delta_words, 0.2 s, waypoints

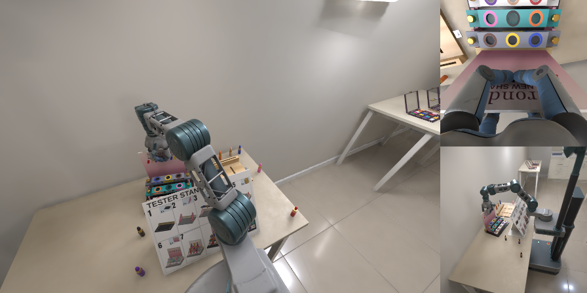R -285 553 594, 0 100 9, -84 -5 55, 8, tips 0 -12 156, 12 0 157, 0 14 156, -14 0 157. Base. Camera 758, 0 63 78, 100 0 0

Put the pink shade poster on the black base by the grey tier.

R right 2 tipaway 0 close 8t499516491i473500482m498474483r528500481
